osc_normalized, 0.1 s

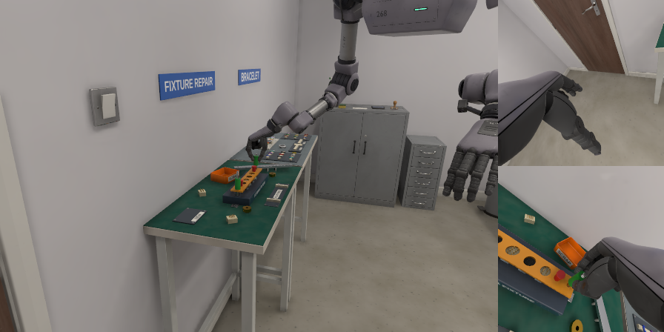R 288 -431 102, 3 -5 -100, 57 -82 6, 11, tips 15 33 124, 21 59 125, 5 59 125, -11 40 61, -27 37 55. L 381 348 240, 0 0 -100, -100 0 0, 96, tips 15 12 123, 26 -105 124, 5 -106 125, -16 -106 122, -40 -102 103. Base. Camera 1115 560 476, -59 -75 -30, -78 62 1

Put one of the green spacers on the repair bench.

[-0.001, 0.001, 0.092, 0.000, 0.000, 0.000, 1.00, 0.000, 0.000, 0.000, 0.000, 0.000, 0.000, 0.000, 0.000, 0.000, 0.000, 0.000, 0.000, 0.000, 0.000, 0.000, 0.000, 0.000, 0.000, 0.000, 0.000, 0.000, -1.00, 0.000, 0.000, 0.000, 0.000, 0.000, 0.000, 0.000, 0.000, 0.000, 0.000, 0.000, 0.000, 0.000, 0.000, 0.000, 0.000, 0.000, 0.000]
